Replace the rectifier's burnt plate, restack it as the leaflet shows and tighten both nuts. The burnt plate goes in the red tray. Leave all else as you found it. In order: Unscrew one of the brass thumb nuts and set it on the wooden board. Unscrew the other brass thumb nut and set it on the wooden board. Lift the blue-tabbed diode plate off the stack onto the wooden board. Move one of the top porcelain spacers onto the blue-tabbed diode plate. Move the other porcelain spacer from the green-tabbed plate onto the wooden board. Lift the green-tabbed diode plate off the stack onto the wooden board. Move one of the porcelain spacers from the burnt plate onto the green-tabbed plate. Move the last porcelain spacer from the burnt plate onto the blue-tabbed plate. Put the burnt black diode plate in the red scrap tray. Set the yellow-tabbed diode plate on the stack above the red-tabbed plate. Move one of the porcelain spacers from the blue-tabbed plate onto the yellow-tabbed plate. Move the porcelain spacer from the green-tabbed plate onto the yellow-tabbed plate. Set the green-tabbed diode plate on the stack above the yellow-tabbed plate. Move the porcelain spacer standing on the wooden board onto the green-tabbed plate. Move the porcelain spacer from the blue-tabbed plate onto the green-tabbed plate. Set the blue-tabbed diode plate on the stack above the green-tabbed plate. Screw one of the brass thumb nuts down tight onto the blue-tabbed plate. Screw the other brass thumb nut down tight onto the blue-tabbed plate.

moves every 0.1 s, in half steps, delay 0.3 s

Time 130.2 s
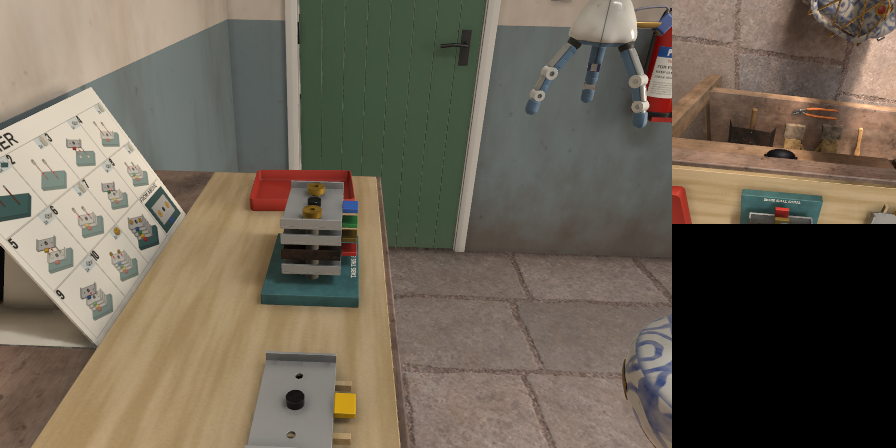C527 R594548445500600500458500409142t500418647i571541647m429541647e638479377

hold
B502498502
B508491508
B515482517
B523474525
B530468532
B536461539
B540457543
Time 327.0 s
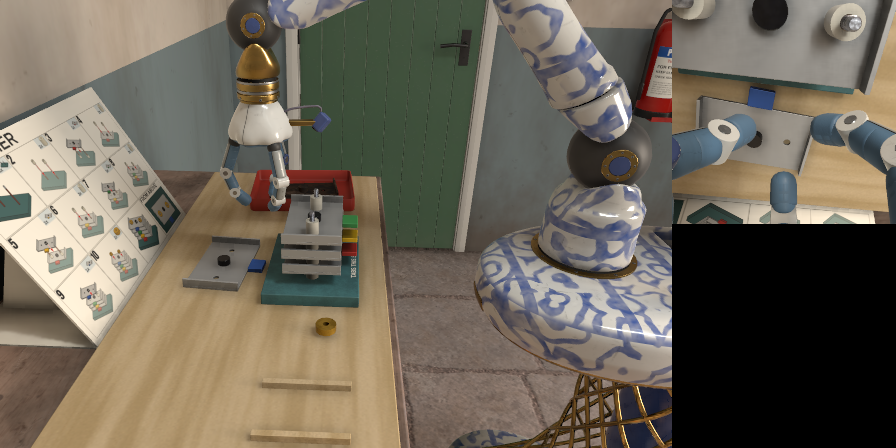C527 R469586437501600500456501410040t500472646i524514646m476514646e546500442

R454578517501516503500
R468574512499514502500
R482556505499508502500
R493536503501506503500
R499516502
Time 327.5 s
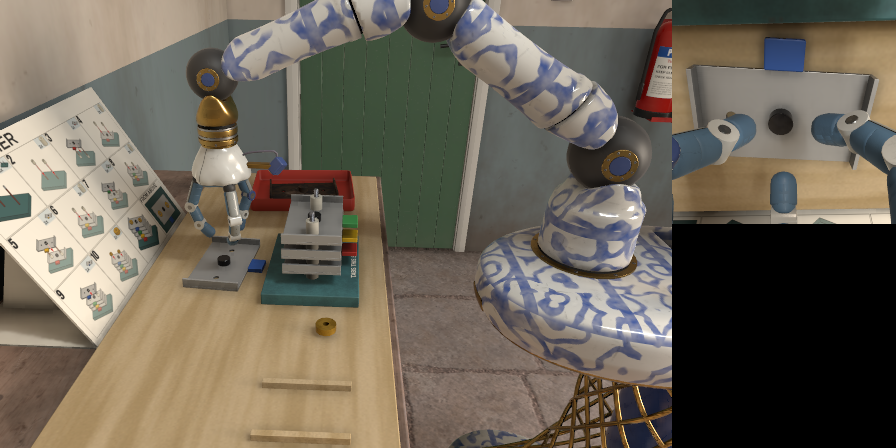C527 R455605442501600500443500418040t500472646i524514646m476514646e532517444

R500504500
hold
hold
hold
hold
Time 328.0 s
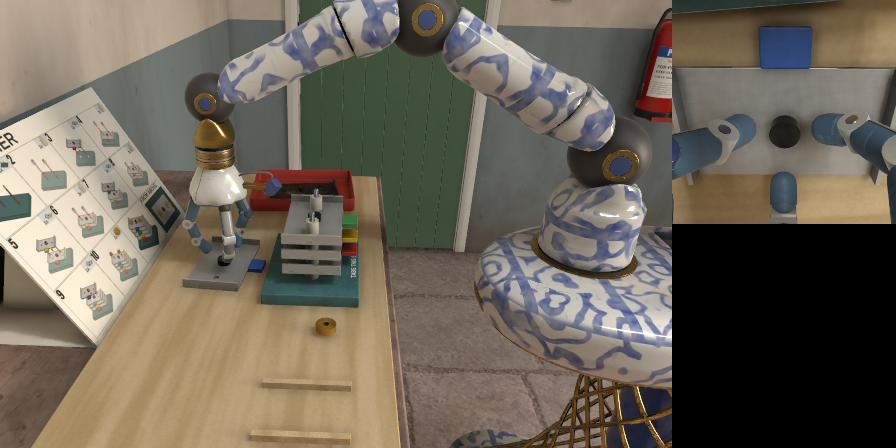C527 R454610443500600500441500419040t500472646i524514646m476514646e530519444

R500508500t500504500i496498500m504498500
R500518500
R500524500t500504500i496498500m504498500
R500522500t500504500i496498500m504498500
R500512500t500504500i496498500m504498500
Rt500504500i496498500m504498500
Rt500504500i496498500m504498500
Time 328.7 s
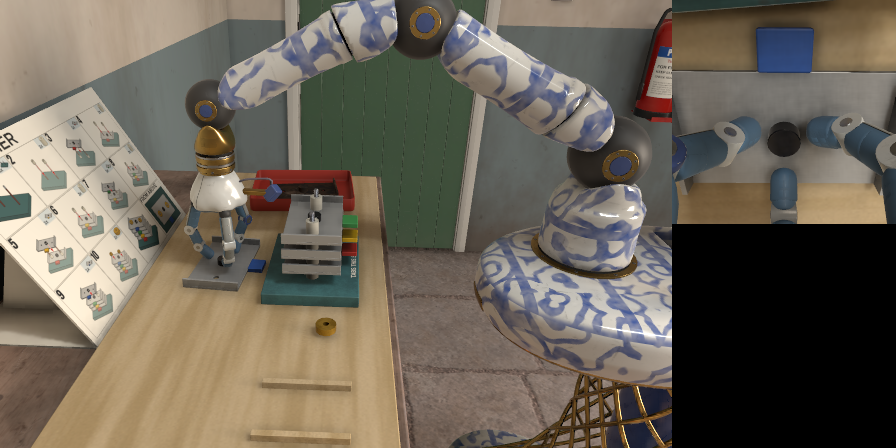C527 R454614443500600500441500419031t500476646i520512646m479512646e529521444

R500502500t500504500i496498500m504498500
Rt500504500i496498500m504498500
Rt500499500i496498500m499500500
Rt500503499i496498498m504497498
Rt500508496i490494494m511494494
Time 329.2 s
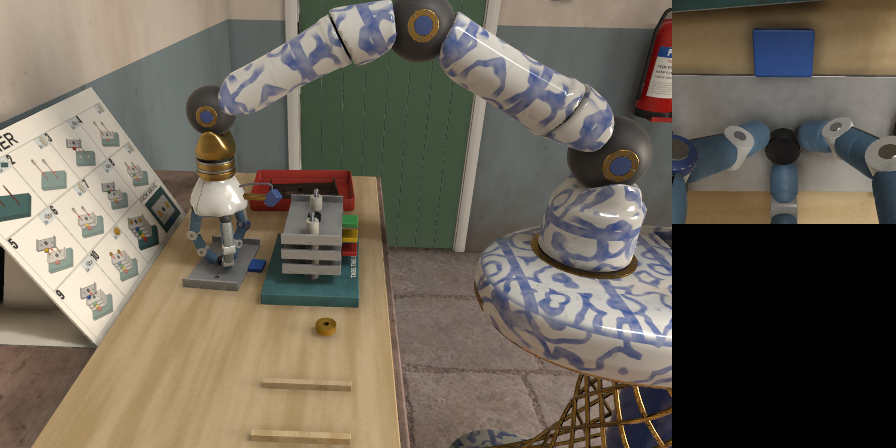C527 R454615443500600500441500419020t500482647i515509647m484509647e529521444

Rt500514493i485491491m518490490
Rt500514493i485491490
Rt500513494i485491491m517490490
R500500500
R500494500
R500484500
R503460499
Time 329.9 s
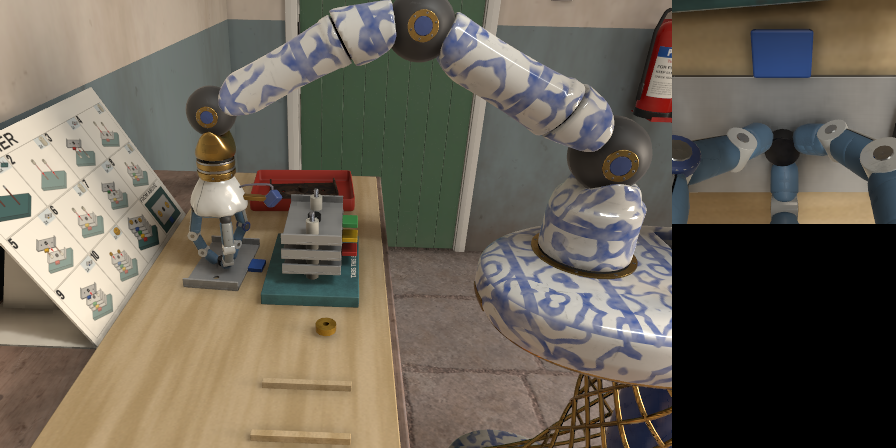C527 R454615443500600500441500419016t500483646i513508646m486509646e529521444

R506434499500498500500t500509496i490495495m511492494
R510410500500496500500i489494494m512492493
R518400498t500511495i488493493m514491492
R533396498500496500500t500512494i486492492m515490491
R546400497t500513493i485492491m516489490
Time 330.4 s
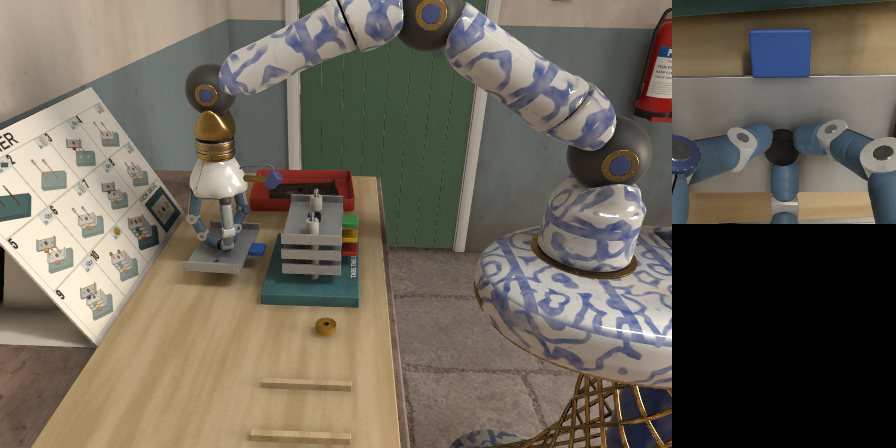C527 R455602443500600500442500418017t500483646i513508646m486509646e533515444

R561414496499496497500
R578428492499496497500t500513494
R590450491501496498500
R599472490501496498500
R596498490499496497500
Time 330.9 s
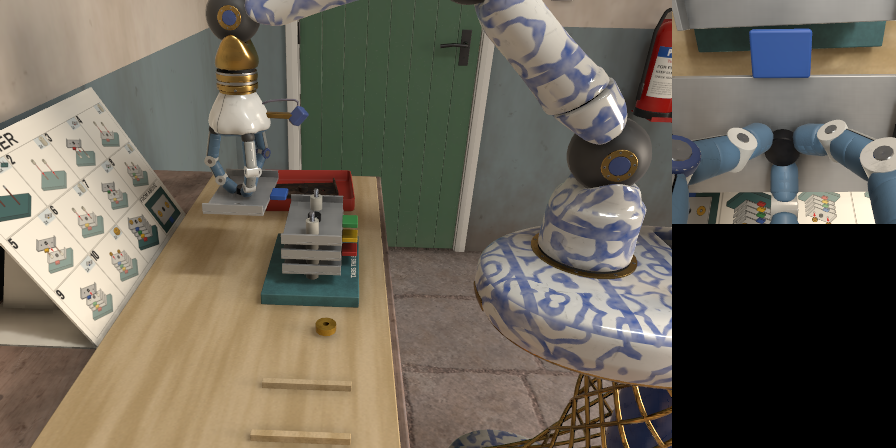C527 R469578441500600500445500416016t500483646i513508645m486509646e549498443

R588516492
R561524496499498497500
R531524497
R510516500
R503504499500500500500
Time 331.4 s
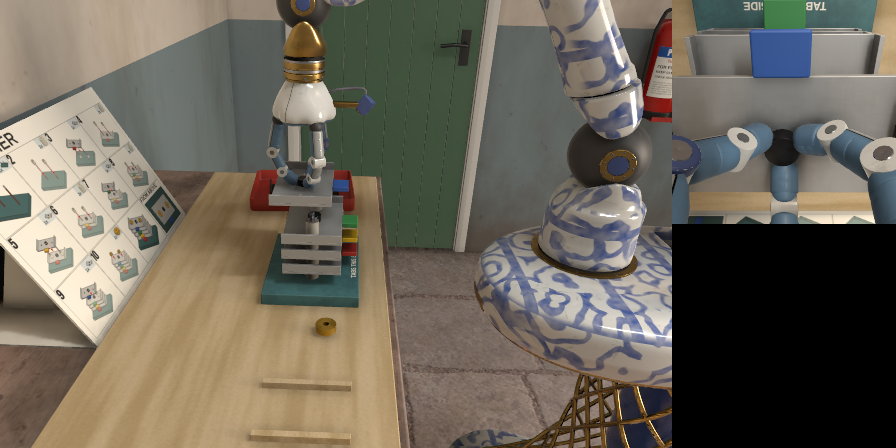C527 R491577439500600500447500415016t500483646i513508645m486509646e566487441

hold
hold
hold
hold
R500502500
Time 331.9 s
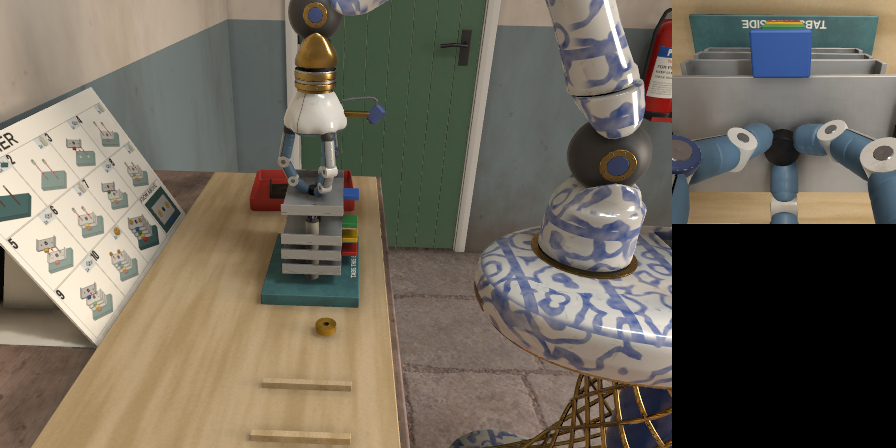C527 R493579439500600500448500415016t500483646i513508645m486509646e568486441

R500506500500502500500
R500508500
R500508500
R500510500
R500510500
R500510500
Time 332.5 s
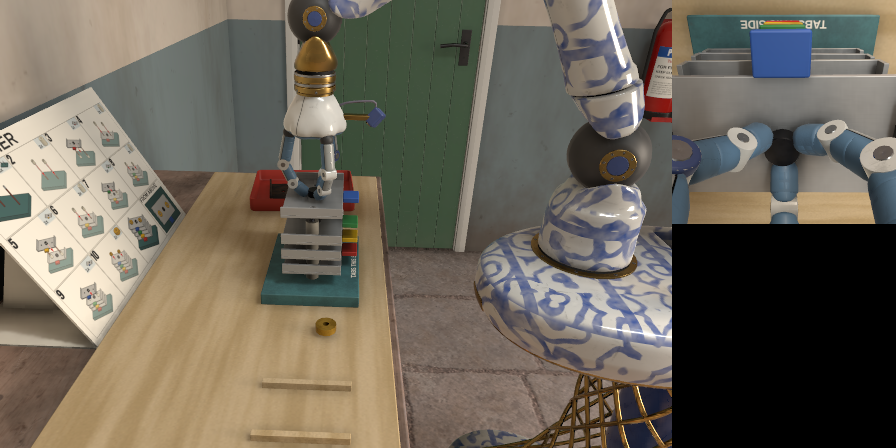C527 R493581439500600500447500415016t500483646i513508645m486509646e567486441

R500510500i486492492m516488490
R502510501
R502506501
hold
hold
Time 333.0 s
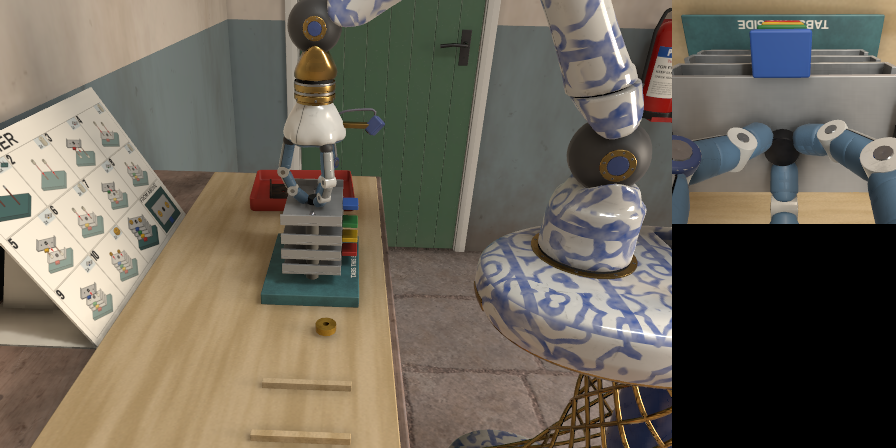C527 R493584439500600500447500415016t500483646i513508645m485508646e566487441

Rt500508497i491495496m510493495
Rt500501499i498499499m502499499
R500498500t500499500i501500500m499500500
Rt500499500i501501500m499501500
R500490500t500498500i502501500m499501500
R501478503t500498500m498501500
R499464523500504500500t500493500i507504500m494503500
R495456550500508500500t500488500i512507500m489506500
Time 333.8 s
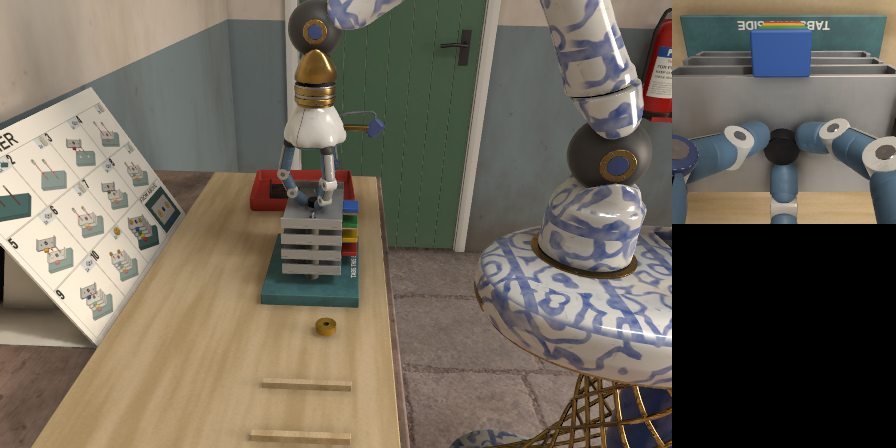C527 R493584439500600500447500415021t500481646i515509646m484510646e566487441

R493460578500510500500
R494474598500510500500
R493498606500510500500
R493522606500512500500
R492546596500512500500
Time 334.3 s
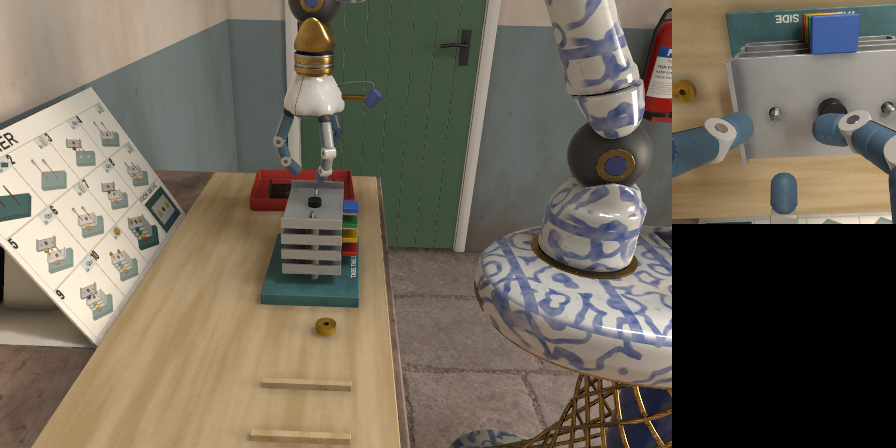C527 R492574454500600500441500419046t500469646i526515646m473515646e568486444

R494566583503512499500
R496586563503512499500
R497598544502512501500
R498600528502510501500e459532518
R499592516502510501500e461530512
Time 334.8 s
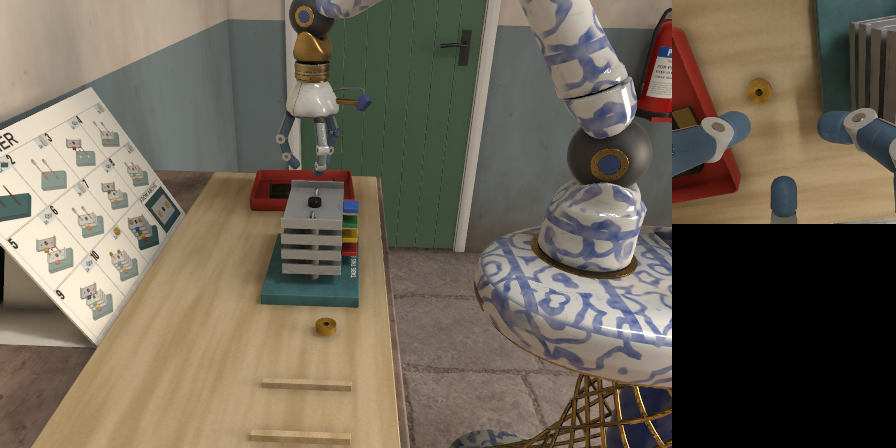C527 R490588478501600500433500426048t500468646i527516646m472516646e560492454

R499568504e473522508
R501542503499504502500e484514506
R502518501e493506503
Re498500499
R499500497
